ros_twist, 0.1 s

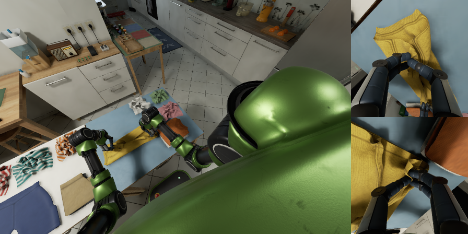R 475 -93 851, -23 1 -97, -81 -55 18, 0, tips 0 -5 141, 12 7 144, -12 7 145. L 530 166 875, -23 0 -97, 81 -55 -20, 0, tips 0 4 141, 12 -5 144, -12 -7 145. Base. Camera 90 -39 1637, 43 -31 -85, -58 -82 0

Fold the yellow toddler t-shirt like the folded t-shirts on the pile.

right_twist: {linear: {x: 0.012, y: 0.000, z: -0.012}, angular: {x: 0.05, y: 0.12, z: 0.00}}
right_gripper: {position: 0.000}
right_thumb: {thumb_x: 0.000, thumb_y: 0.000, thumb_z: 0.000}
right_index: {index_x: 0.000, index_y: 0.000, index_z: 0.000}
right_middle: {middle_x: 0.000, middle_y: 0.000, middle_z: 0.000}
left_twist: {linear: {x: 0.027, y: -0.001, z: -0.027}, angular: {x: 0.06, y: 0.12, z: 0.04}}
left_gripper: {position: 0.000}
left_thumb: {thumb_x: 0.000, thumb_y: 0.000, thumb_z: 0.000}
left_index: {index_x: 0.000, index_y: 0.000, index_z: 0.000}
left_middle: {middle_x: 0.000, middle_y: 0.000, middle_z: 0.000}
cmd_vel: {linear: {x: 0.000, y: 0.000}, angular: {z: 0.00}}
